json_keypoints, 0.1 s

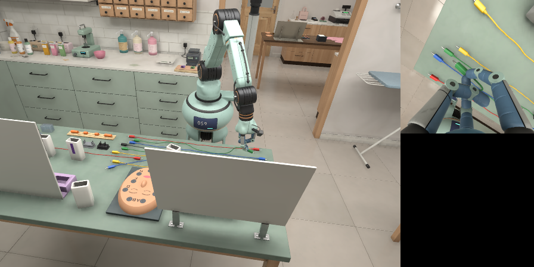R 440 221 98, 5 15 -99, 11 -98 -15, 12, tips 0 29 102, 8 1 142, -6 1 142. Base. Camera 1378 95 755, -84 -8 -54, -12 99 4
{"arm": {"points": [434.4, 203.3, 217.0, 438.5, 237.3, 100.8, 442.0, 205.6, 96.1], "thumb": [0.0, 28.6, 102.1], "index": [7.6, 1.4, 142.2], "middle": [-6.0, 0.8, 142.2]}, "base": [0.0, 0.0, 0.000]}

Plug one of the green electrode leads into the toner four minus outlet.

{"arm": {"points": [470.9, 199.6, 230.2, 479.6, 204.4, 109.7, 483.5, 175.7, 112.4], "thumb": [0.0, 28.6, 102.2], "index": [-2.8, 1.3, 137.1], "middle": [6.0, -1.0, 135.6]}}
